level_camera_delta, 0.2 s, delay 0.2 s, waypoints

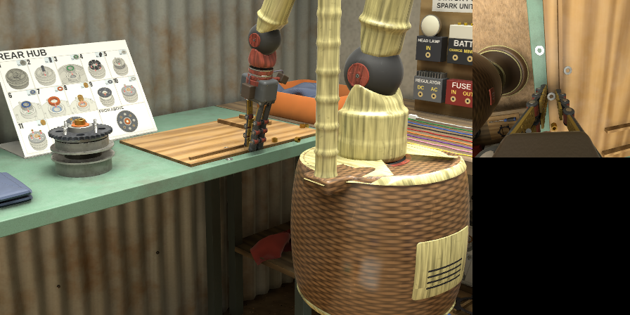R 37 438 1694, -11 98 13, -65 -17 74, 18. Base. Camera 1306, 0 27 96, 100 1 0

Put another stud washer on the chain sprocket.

R500497499499499500499 B499500500
